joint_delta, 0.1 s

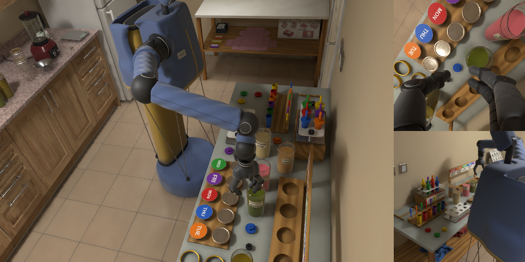R joints 119 51 -133 70 -78 24 52, 843 -654 236, -1 1 -100, 60 80 1, 38, tips 0 -31 176, 15 30 178, -15 30 178. Torso joints 698. Base. Camera 1220 -1433 1397, -44 59 -68, 85 51 -11

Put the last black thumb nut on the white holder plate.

R455475499403509516439501t500500500i500500500m500500500 B500500500
